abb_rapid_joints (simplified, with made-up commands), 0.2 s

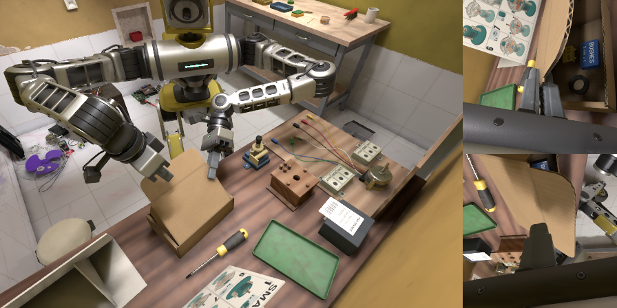R joints 111 38 -99 77 -54 89 -81, 494 -147 203, -10 38 -92, -86 -49 -10, 0. L joints 96 23 -105 125 -157 72 38, 459 -39 125, 80 -38 -46, -58 -31 -75, 4. Torso joints 217. Base. Camera 864 -108 647, -65 20 -73, 28 96 2
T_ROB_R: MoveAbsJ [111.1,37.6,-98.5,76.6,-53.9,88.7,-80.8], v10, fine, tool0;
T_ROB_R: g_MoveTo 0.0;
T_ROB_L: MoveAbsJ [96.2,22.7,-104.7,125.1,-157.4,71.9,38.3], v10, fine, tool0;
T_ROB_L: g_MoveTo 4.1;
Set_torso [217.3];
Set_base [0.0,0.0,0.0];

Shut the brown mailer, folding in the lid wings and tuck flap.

T_ROB_R: MoveAbsJ [112.6,36.3,-98.9,82.0,-50.9,86.3,-75.2], v300, fine, tool0;
T_ROB_L: MoveAbsJ [96.0,22.8,-104.8,125.1,-157.8,71.8,38.5], v10, fine, tool0;
T_ROB_L: g_MoveTo 0.0;
Set_base [0.0,-0.1,0.0];
